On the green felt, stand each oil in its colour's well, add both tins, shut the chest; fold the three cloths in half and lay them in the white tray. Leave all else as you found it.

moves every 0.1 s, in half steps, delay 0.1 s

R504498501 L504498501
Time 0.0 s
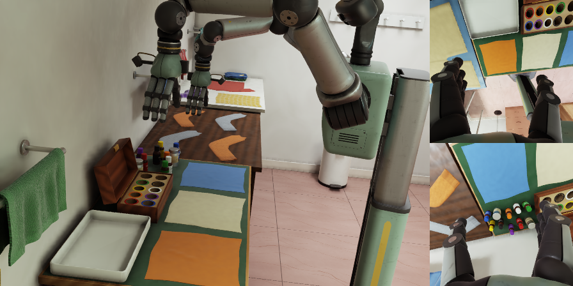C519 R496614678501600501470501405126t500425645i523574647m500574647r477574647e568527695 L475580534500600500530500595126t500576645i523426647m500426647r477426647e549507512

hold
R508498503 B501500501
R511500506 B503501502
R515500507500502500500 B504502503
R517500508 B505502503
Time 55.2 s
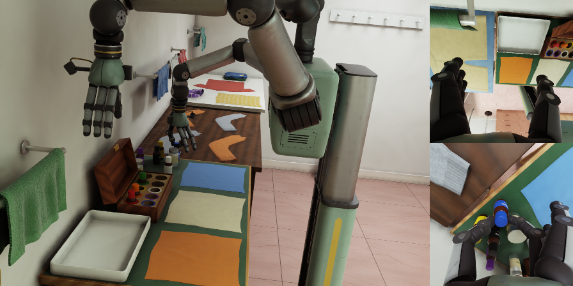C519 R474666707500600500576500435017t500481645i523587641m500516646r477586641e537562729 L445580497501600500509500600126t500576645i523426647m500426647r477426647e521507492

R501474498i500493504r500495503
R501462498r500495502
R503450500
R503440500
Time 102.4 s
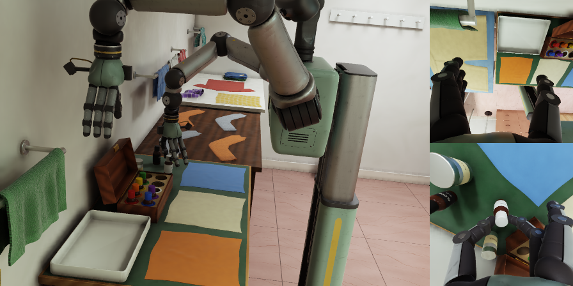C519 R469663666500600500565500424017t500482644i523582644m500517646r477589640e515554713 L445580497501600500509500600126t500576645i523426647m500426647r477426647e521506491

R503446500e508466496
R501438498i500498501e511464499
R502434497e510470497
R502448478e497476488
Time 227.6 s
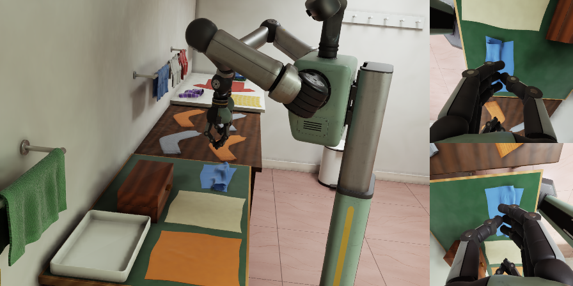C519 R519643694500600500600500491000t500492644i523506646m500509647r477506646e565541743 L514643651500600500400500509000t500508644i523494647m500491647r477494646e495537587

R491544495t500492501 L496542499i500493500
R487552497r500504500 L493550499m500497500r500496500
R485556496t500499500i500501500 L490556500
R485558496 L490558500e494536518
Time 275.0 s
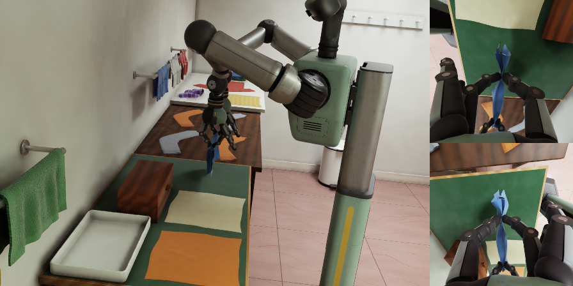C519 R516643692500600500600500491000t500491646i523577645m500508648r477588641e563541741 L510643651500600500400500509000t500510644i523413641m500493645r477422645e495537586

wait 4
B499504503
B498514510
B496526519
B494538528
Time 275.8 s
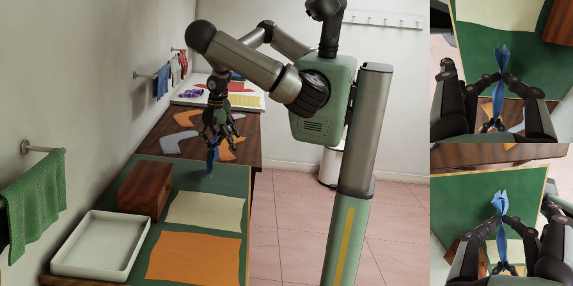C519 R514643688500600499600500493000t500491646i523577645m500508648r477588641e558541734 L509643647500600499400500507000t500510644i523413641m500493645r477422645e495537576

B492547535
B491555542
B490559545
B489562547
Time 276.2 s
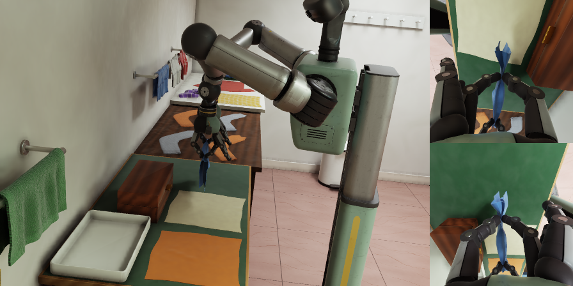C519 R502643653500600500600500504000t500491646i523577645m500507648r477588641e540541703 L502643611500600500400500496000t500510644i523413641m500493645r477422645e496537539

B488561546
B489559545
B490554542
B492547536
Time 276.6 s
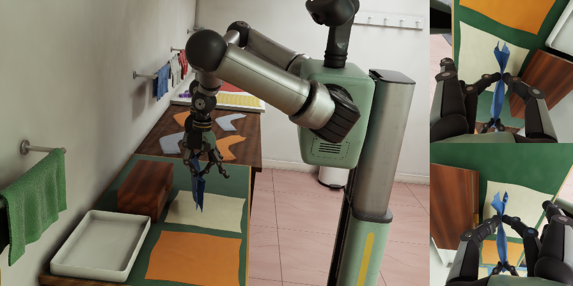C519 R495643611500600500598500518000t500491646i523577645m500507648r477588641e525541667 L500643570500600500402500482000t500510644i523413641m500493645r477422645e504537499

B494538529
B496526520
B498513510
hold
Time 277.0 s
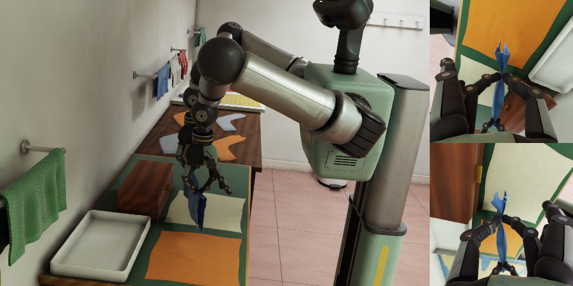C519 R492643587500600501597500525000t500491646i523577645m500507648r477588641e520541651 L501643546500600501403500475000t500510644i523413641m500493645r477422645e509537482

hold
hold
hold
hold
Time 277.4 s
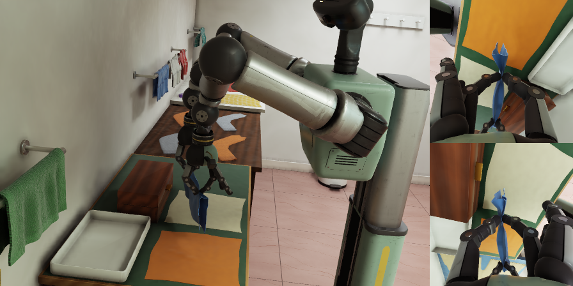C519 R492643588500600500597500526000t500491646i523577645m500507648r477588641e519541649 L501643547500600500403500474000t500510644i523413641m500493645r477422645e509537480

hold
hold
hold
hold
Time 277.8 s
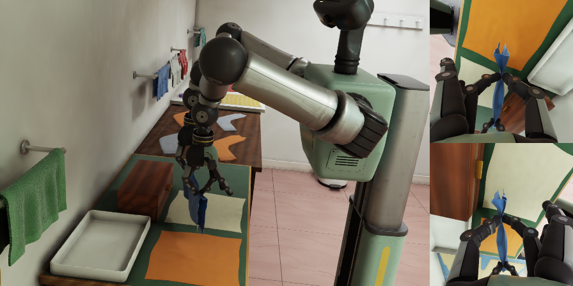C519 R492643587500600500597500526000t500491646i523577645m500507648r477588641e519541649 L501643546500600500403500474000t500510644i523413641m500493645r477422645e509537480

hold
hold
hold
hold
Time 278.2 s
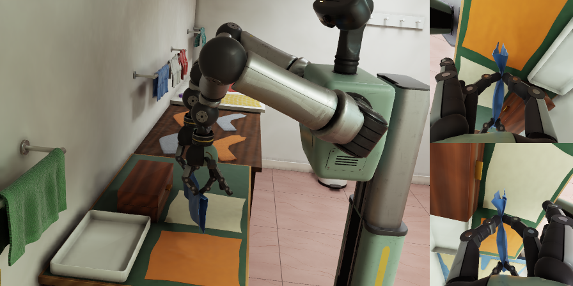C519 R492643587500600500597500526000t500491646i523577645m500507648r477588641e519541649 L501643546500600500403500474000t500510644i523413641m500493645r477422645e509537480

hold
hold
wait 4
R501498496 L501498496
R502498491502502501500 L497498490500502500500
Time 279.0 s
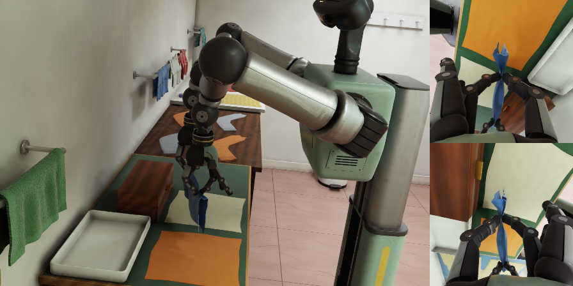C519 R492643587500600500597500526000t500491646i523577645m500507648r477588641e519541649 L501643546500600500403500474000t500510644i523413641m500493645r477422645e509537480

R499498484502504501500 L495498484500504500500
R499498479499506502500 L491498475500504503500
R498496470499506502500 L486498469500506503500
R495496464500508503500 L483496464499510502500
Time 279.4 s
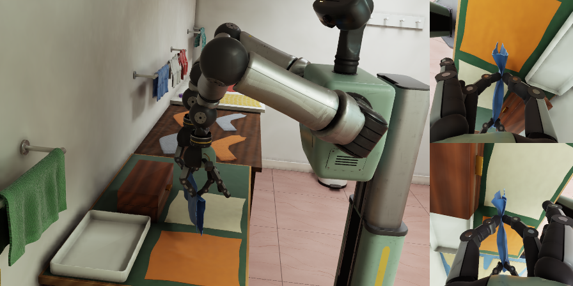C519 R492643583499600500597501523000t500491646i523577645m500507648r477588641e518541647 L499643542499600500403499477000t500510644i523413641m500493645r477422645e510536477

R493496457500510503500 L479496456499512502500
R492496451499512502500 L475496448500512503500
R493496447499514502500 L473496444500512503500
R493496444499514504500 L473496444499512504500
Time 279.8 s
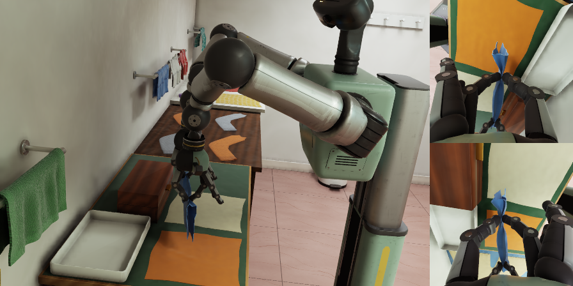C519 R490642573498600500599502514000t500491646i523577645m500507648r477588641e514542639 L493642532498600500401498486000t500510644i523413641m500493645r477422645e512536469

R491496443499514504500 L473494444499514504500e518492463
R492496445499512502500 L472494445499514504500
R489496449499512502500 L466496449499514504500
R484496452499514504500e489502449 L461496452499514504500
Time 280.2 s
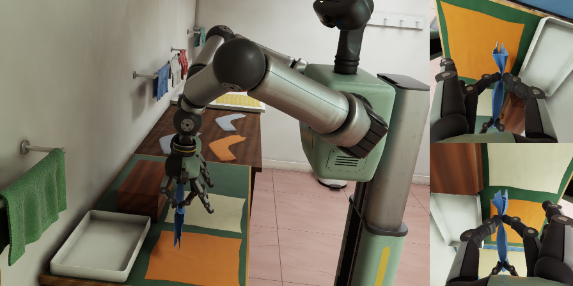C519 R487642561496600500600504504000t500491646i523577645m500507648r477588641e511542628 L487641520495600500400495496000t500510644i523413641m500493645r477422645e516535460

R474496455498514506500e492498451 L453496456499514504500
R467496462498512506500 L450496464499512504500
R457498474501508506500 L447498474499508504500
R450498486501504506500 L445498486499504507500e492518501
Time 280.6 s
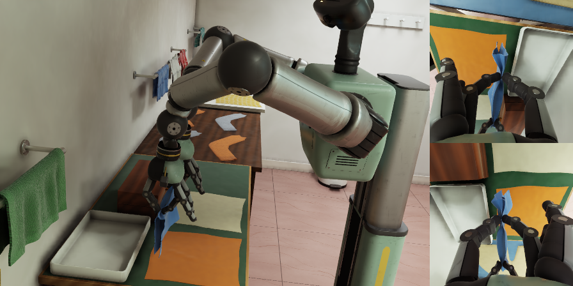C519 R479641551492600501599508494000t500491646i523577645m500507648r477588641e509543616 L474641510492600501401492506000t500510644i523413641m500493645r477422645e518536454

R445498496499502507500 L444498494499500507500e486526505
R444498500499502507500 L443498502499500507500
R444500504499502507500 L442498506499502507500
R447500507499500507500 L444500507499502507500
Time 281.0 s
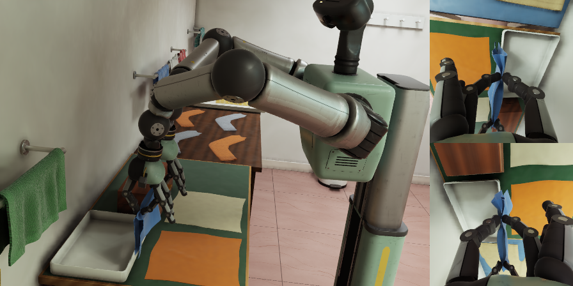C519 R467641550488599501599512493000t500491646i523577645m500507648r477588641e508544612 L462641509488599501401488507000t500510644i523413641m500493645r477422645e516539455

R447500507499500507500 L444500507499500507500
R445500506499502507500 L444498507501500508500
R444500507499502507500 L442498506
R447498507501500508500 L442498506501502506500
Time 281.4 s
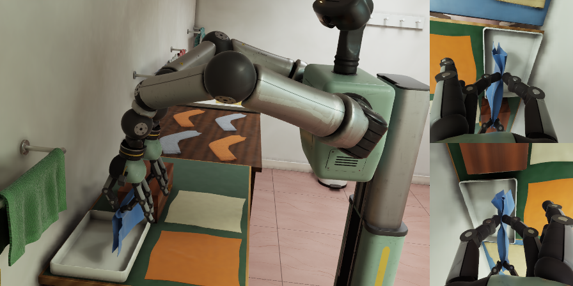C519 R453642551483599501598517492000t500491646i523577645m500507648r477588641e507546608 L448642510483599501402483508000t500510644i523413641m500493645r477422645e512542462

R444498507 L443498509501502508500
R445500506501502506500 L447498507501500508500
R447500507499502507500 L445498506499500507500
R451500508499500507500 L447498507499502507500
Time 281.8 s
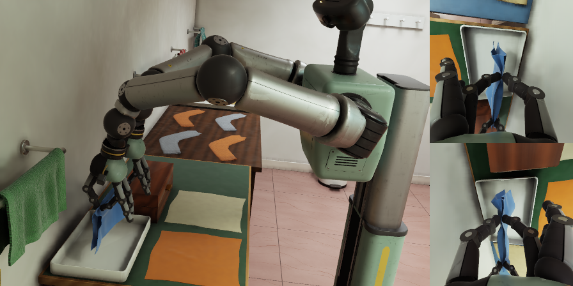C519 R440642552479598502597521492000t500491646i523577645m500507648r477588641e507549602 L434642511478598502403478508000t500510644i523413641m500493645r477422645e509545469

R454498507501502506500 L452498506e483530532
R464498505501502506500 L461498505501500506500e485526529
R473498502 L472500504
R479498504499500504500 L480498503499500504500
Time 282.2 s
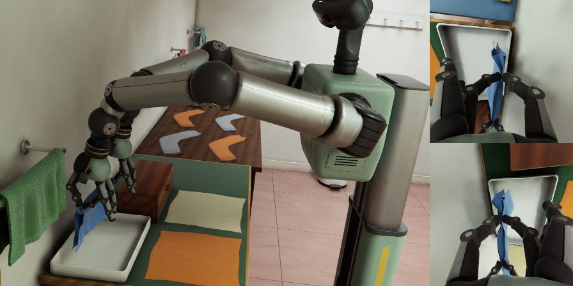C519 R432642553476597502597524491000t500491646i523577645m500507648r477588641e507552597 L425642512476597502403476509000t500510644i523413641m500493645r477422645e506548474

R488498503 L486496502
R494500505 L493498502
R498500503502500501500 L498498503
L502498501
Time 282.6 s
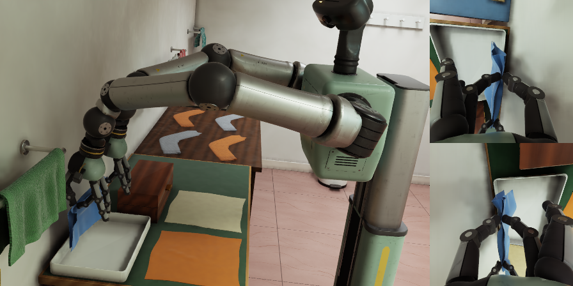C519 R428642553474597502596526491000t500491646i523577645m500507648r477588641e507553595 L422642512474597502404474509000t500510644i523413641m500493645r477422645e505549477

R504498501
hold
hold
hold
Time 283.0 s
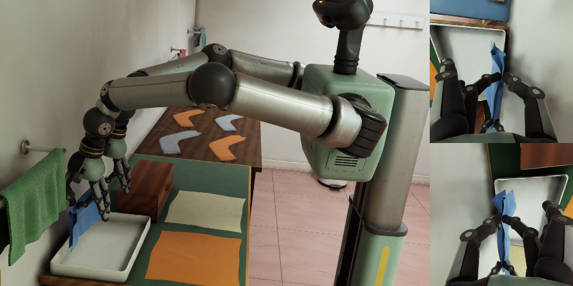C519 R428642553474597503596526491000t500491646i523577645m500507648r477588641e507554594 L422642512474597502404474509000t500510644i523413641m500493645r477422645e505549477

R505498504
L503498502
R505498504
hold
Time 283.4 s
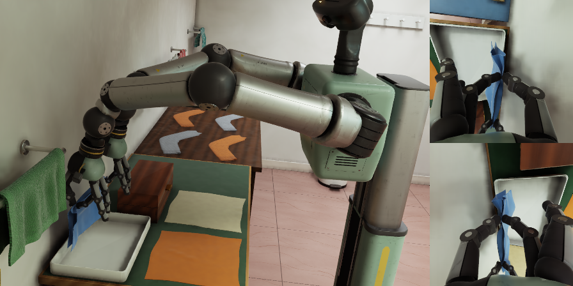C519 R428642553474597503596526491000t500491646i523577645m500507648r477588641e507553594 L422642512474597502404474509000t500510644i523413641m500493645r477422645e505549477

hold
L504498501
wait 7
R503500502 L502500501
R502504501 L499502502
R498508503 L496508502
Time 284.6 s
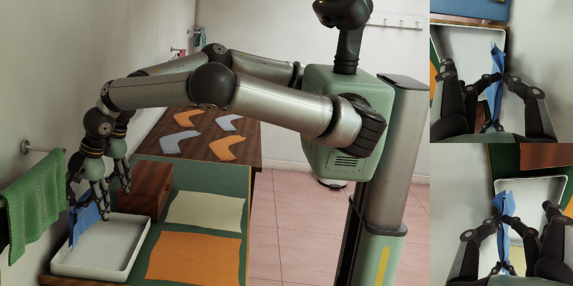C519 R428642554474597503596526491000t500491646i523577645m500507648r477588641e507554595 L422642512474597502404474509000t500510644i523413641m500493645r477422645e505550477

R493514502 L494512501
R492518501 L493516502
R490518503 L490518503
R492520504 L490520500
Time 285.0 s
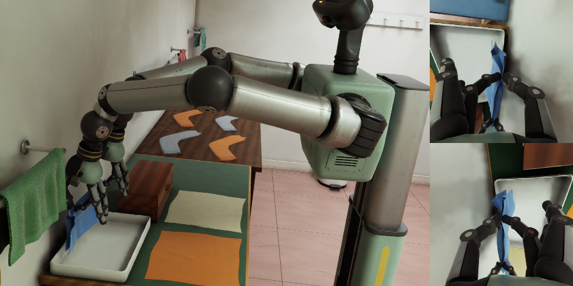C519 R426645553474597502596526491000t500491646i523577645m500507648r477588641e507557592 L420645512474597502404474509000t500510644i523413641m500493645r477422645e504552479

R494520501 L492520501
R502520501498500499500 L502520501501500498500
R510520503498502496500 L510520500500500497500
R519516502499502494500 L517516498499500494500e495526506
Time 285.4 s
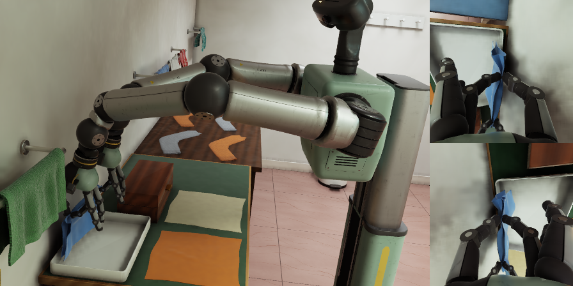C519 R424650553475597502596525491000t500491646i523577645m500507648r477588641e507561589 L418650512475597502404475509000t500510644i523413641m500493645r477422645e503556482

R523514500499500494500 L523514500499500494500
R526514500499500494500 L524512498499500494500
R527512501499500494500 L526512500499500494500
R526512502499500494500 L526512500499500494500
